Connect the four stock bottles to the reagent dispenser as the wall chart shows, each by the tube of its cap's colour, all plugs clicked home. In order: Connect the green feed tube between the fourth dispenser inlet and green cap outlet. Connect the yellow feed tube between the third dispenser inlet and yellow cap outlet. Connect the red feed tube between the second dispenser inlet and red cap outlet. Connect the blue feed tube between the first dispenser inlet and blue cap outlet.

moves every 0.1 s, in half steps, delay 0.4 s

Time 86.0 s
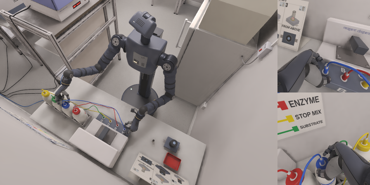C561 R367760369528570435408499460030t515516624i515578625m506543574r490540566l478539560e419770463 L486798330428569493493503600030t515484624i515422626m507457571r490460563l479461557e583784404

R479470546 L526490504
R479458559 L544478505
R484448570e471486541 L554466506
R490444576 L562456512
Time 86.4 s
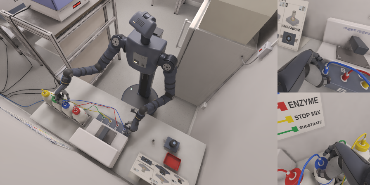C561 R366759371528571435408499460030t515516624i515578625m506543574r490540566l478539560e418770465 L486798330428569493493503600030t515484624i515422625m506457574r490459565l479461559e583784404

R502446581 L568444523
R511450582 L568436535
R517452581 L565436547
R516456570 L559438553e571464518
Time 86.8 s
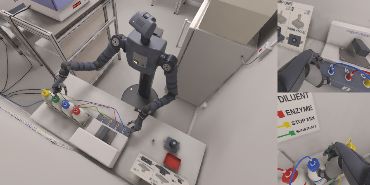C561 R362750384527570435408499460030t515516624i515578625m506543574r490540566l478539560e413768472 L495793331428569493493503600030t515484624i515422625m506457574r490459566l479461560e592782404

R511468555 L555440556
R507480536 L549446550
L537458539
L522474524
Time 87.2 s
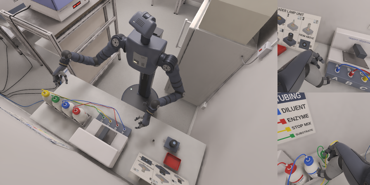C561 R363740400527570434408499460030t515516624i515578625m506544575r490540566l478539560e410766481 L508782336428569493493503600030t515484624i515422625m506457574r490459566l479461560e607776407

R498502501 L507490510500502500500
R498500501
hold
R501500497 L502500499
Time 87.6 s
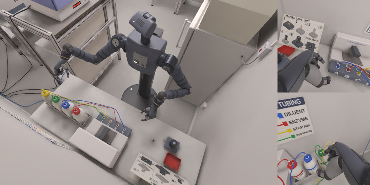C561 R366733410527570434408499460030t515516624i515578625m506544575r490540566l478539560e409765485 L520769348428569493493503600030t515484624i515422625m506457574r490459566l479461560e619769412

hold
hold
hold
hold
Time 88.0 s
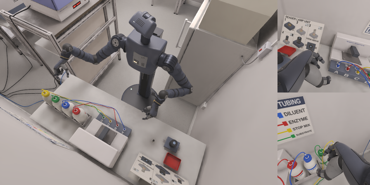C561 R366734410528570435408499460030t515516624i515578625m506544575r490540566l478539560e409765485 L521767350428569493494503600030t515484624i515422625m506457574r490459566l479461560e621768412

hold
hold
R499500503 L498500501
hold
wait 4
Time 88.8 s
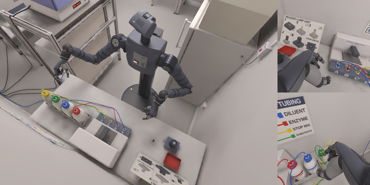C561 R366734410528570435408499460030t515516624i515578625m506544575r490540566l478539560e409765485 L522767350428569493494503600030t515484624i515422625m506457574r490459566l479461560e621768412

hold
hold
hold
hold
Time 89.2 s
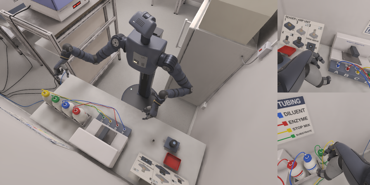C561 R366734411528570435408499460030t515516624i515578625m506544575r490540566l478539560e409765485 L521767350428569493494503600030t515484624i515422625m506457574r490459566l479461560e621768412

hold
hold
hold
hold
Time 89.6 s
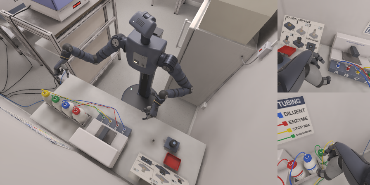C561 R366734410528570435408499460030t515516624i515578625m506544575r490540566l478539560e409765485 L521767350428569493494503600030t515484624i515422625m506457574r490459566l479461560e621768412

done
